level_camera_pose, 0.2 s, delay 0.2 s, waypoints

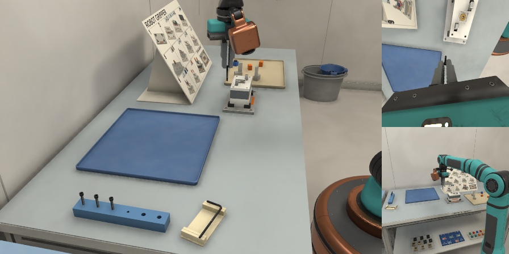R 98 326 960, 0 100 -1, 99 1 13, 7. Camera 495, -1 48 87, 100 2 0
R525581490500600499599501513007

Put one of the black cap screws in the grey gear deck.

R531586503501600500600500509000
